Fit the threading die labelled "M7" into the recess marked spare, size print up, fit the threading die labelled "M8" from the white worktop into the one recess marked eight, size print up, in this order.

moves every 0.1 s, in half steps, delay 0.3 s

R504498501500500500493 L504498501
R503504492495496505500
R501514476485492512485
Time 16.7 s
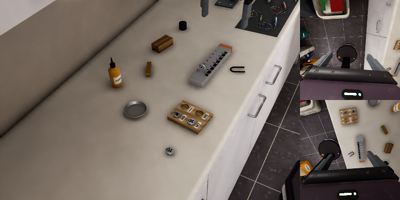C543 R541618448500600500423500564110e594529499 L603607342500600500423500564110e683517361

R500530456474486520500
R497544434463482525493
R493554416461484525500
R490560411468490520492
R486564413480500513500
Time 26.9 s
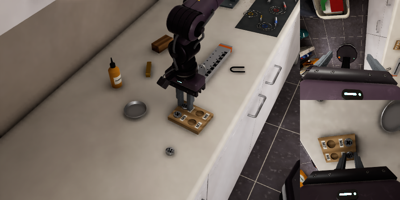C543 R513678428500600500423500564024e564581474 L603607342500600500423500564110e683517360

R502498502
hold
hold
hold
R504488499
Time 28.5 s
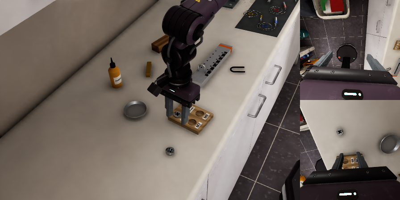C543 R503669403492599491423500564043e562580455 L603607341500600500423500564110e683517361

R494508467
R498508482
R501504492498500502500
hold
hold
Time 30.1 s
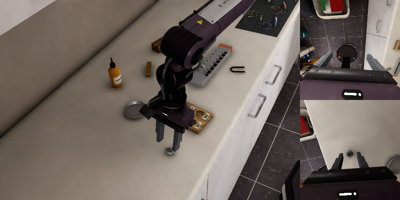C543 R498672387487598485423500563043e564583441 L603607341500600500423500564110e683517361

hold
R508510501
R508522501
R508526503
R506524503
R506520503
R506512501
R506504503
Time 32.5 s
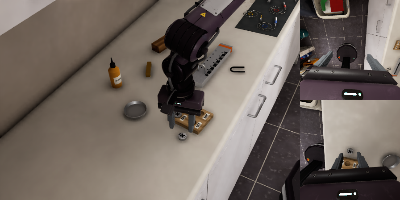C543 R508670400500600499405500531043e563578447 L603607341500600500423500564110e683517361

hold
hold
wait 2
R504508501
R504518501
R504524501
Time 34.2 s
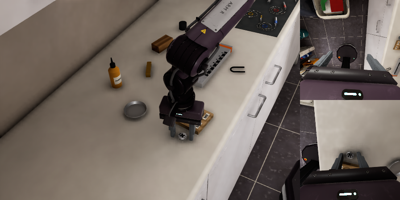C543 R508681400500600500405500530043e564583444 L603607342500600500423500564110e683517361

R504496501500500500460
R506498503500500500460
R506498503
hold
R504496501500500500472
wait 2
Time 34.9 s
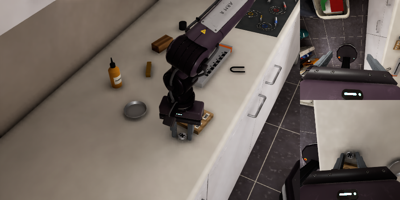C543 R508681400500600500405500530025e564583443 L603607342500600500423500564110e683517361

hold
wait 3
R506490501
R506480503
R511470509498500500500
R518464518496500501500
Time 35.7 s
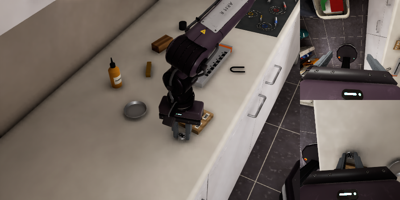C543 R508680400500600500405500530024e564583443 L603607342500600500423500564110e683517361

R529466538494500503500
R542474555490500503500
R546486560488500504500e507488610
R546496556488500502500e512494593
R538504543490500501500e517496570
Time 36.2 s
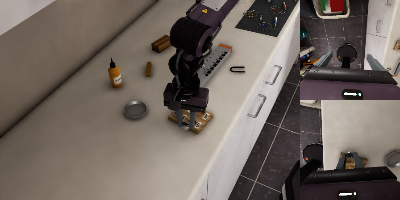C543 R514672408498600495405499530024e562578464 L603607341500600500423500564110e683517361

R531510532492500501500e513502549
R521512519
R512514515498500500500
hold
R504502503
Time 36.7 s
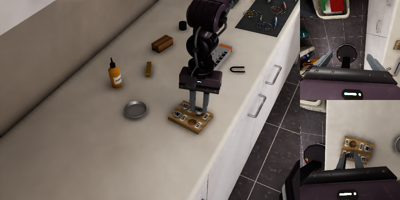C543 R523674419496599487405500531024e567577484 L603607341500600500423500564110e683518361

R504498501
hold
hold
hold
R502498500
R500498498
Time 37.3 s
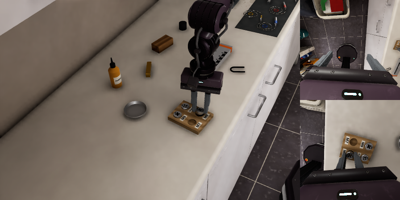C543 R523676420496599487405500531024e567578485 L603607342500600500423500564110e683518361

hold
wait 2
R504500501
R504504501
R504506501
R504504501
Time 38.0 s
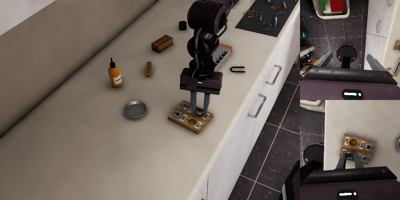C543 R523676420496599487405500531024e567578484 L603607342500600500423500564110e683518361

R504500501502500500500
R504500503504500499500
R503500504508500499500
R502500502512500496500
R502500500512500496500
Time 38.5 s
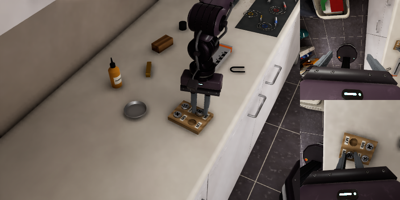C543 R523677420496599488405500531024e567578484 L603607342500600500423500564110e683518361

R504500499510500497500
R504500499510500499500
R502500500508500499500
hold
hold
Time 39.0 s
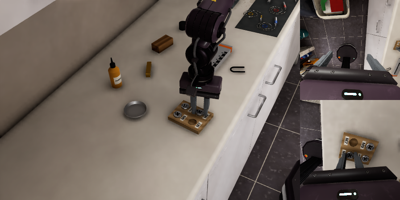C543 R523678420499600497405500531024e565578477 L603607341500600500423500564110e683518361

hold
R504498499500500500512
hold
R504496499
hold
hold
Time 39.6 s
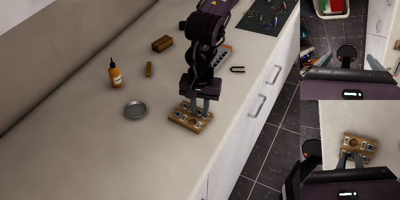C543 R523678420500600500405500531029e564578474 L603607342500600500423500564110e683517361

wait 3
R502488502
R502478502500500500540
R504464501500500500540
R504450501500500500540
R504434499500500500540
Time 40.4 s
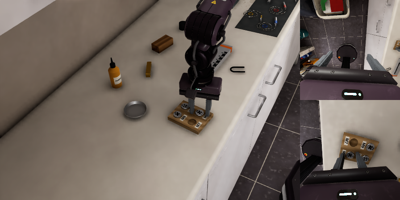C543 R523677420500600500405500530036e564578475 L603607342500600500423500564110e683517361

R504424499500500500534
R504428501e502472500
R504436499e501462494
R502450500e499472490
R502462502e499480490
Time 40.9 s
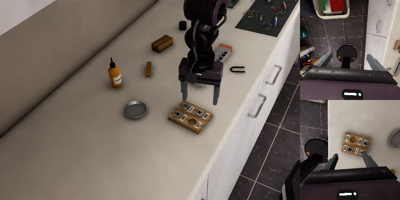C543 R523661420500600499405500531090e565573479 L603607342500600500423500564110e683517361

R504480501
hold
hold
hold
hold
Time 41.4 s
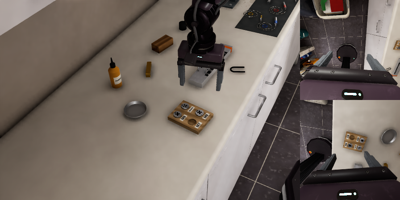C543 R523651420500600500405500531090e566568479 L603607342500600500423500564110e683517361

hold
hold
hold
hold
hold
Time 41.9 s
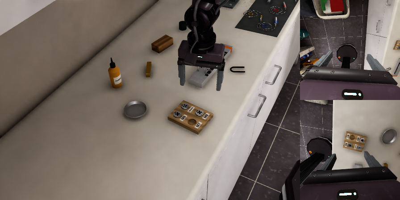C543 R523651420500600500405500531090e566568479 L603607342500600500423500564110e683517361

hold
hold
hold
hold
hold
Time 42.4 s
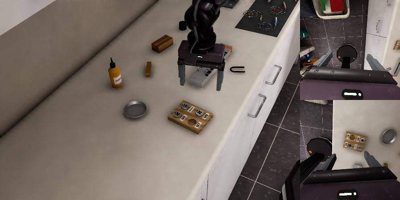C543 R523651420500600500405500531090e566568479 L603607342500600500423500564110e683517361

done
